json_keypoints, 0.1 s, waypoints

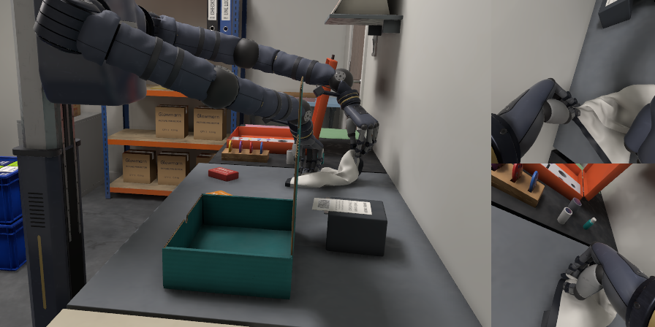R 551 241 15, 0 -1 -100, 34 94 -1, 16, tips 14 18 124, 21 47 125, 4 50 125, -12 47 121, -28 49 109. L 706 213 92, 0 0 -100, -62 79 0, 0, tips 15 -40 125, 21 -54 127, 4 -50 127, -13 -47 121, -28 -49 109. Base. Camera 522 -1161 386, -10 97 -24, 99 11 3
{"right": {"points": [550.4, 241.8, 135.2, 544.7, 223.9, 15.4, 556.7, 257.3, 15.1], "thumb": [14.3, 17.9, 124.0], "index": [20.7, 47.2, 124.6], "middle": [3.9, 49.6, 125.0], "ring": [-12.1, 47.0, 121.2], "little": [-28.0, 49.1, 109.2]}, "left": {"points": [705.1, 212.8, 212.4, 699.4, 220.5, 92.4, 711.7, 204.8, 92.4], "thumb": [15.0, -39.7, 125.2], "index": [21.3, -53.5, 126.6], "middle": [3.7, -49.7, 126.8], "ring": [-12.8, -46.9, 121.2], "little": [-27.9, -48.5, 109.4]}, "base": [0.0, 0.0, 0.000]}

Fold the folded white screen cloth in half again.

{"right": {"points": [550.7, 239.7, 130.4, 547.6, 229.7, 10.5, 554.4, 248.5, 10.4], "thumb": [19.5, 65.9, 105.9], "index": [18.5, 25.5, 112.9], "middle": [5.4, 36.9, 118.4], "ring": [-12.5, 47.1, 121.6], "little": [-27.9, 49.8, 109.2]}, "left": {"points": [706.6, 212.8, 211.3, 700.7, 220.5, 91.2, 713.0, 204.8, 91.3], "thumb": [20.7, -83.3, 99.7], "index": [18.4, -27.3, 113.9], "middle": [5.4, -34.8, 118.1], "ring": [-12.8, -47.8, 121.1], "little": [-27.8, -48.5, 109.4]}}
